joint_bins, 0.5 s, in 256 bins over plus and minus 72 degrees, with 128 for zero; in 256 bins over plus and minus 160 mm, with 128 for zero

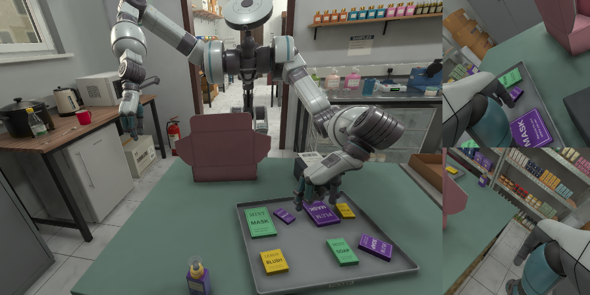R joints 16 133 -9 120 78 -18 58, 657 -450 170, 0 0 -100, 100 0 0, 16, tips 21 33 153, 23 83 155, 9 54 93. L joints 86 18 -20 64 62 -94 -56, 905 185 42, 0 0 -100, -29 96 0, 57, tips 21 -5 154, 21 -111 154, 9 -55 92. Torso joints 365. Base. Camera 1409 -10 479, -89 -12 -45, -10 99 -7

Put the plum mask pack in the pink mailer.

128 128 128 128 128 128 128 33 128 128 128 128 128 128 128 128 128 127 129 129 132 129 126 129 122 128 128 128 128 128 128 128 128 128 128 128 128 128
